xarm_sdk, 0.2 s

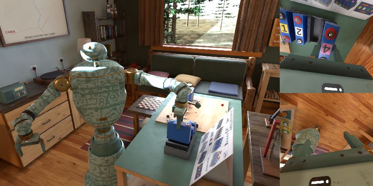R 374 -429 50, -9 0 -100, 0 -100 0, 110. L 569 401 204, 0 0 -100, 75 -66 0, 36. Base. Camera 1363 -33 802, -88 23 -41, 26 96 -2
right.set_servo_cartesian([374.0, -429.0, 49.6, 179.7, 5.3, 0.0])
right.set_gripper_position(850)
left.set_servo_cartesian([568.8, 400.6, 203.9, -179.9, 0.3, 48.8])
left.set_gripper_position(277)
base.move(0.0, 0.0, 0.0)

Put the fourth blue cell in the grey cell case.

right.set_servo_cartesian([373.5, -429.6, 49.6, 179.8, 5.2, 0.0])
left.set_servo_cartesian([567.7, 399.8, 201.7, -180.1, 0.1, 48.8])
left.set_gripper_position(196)
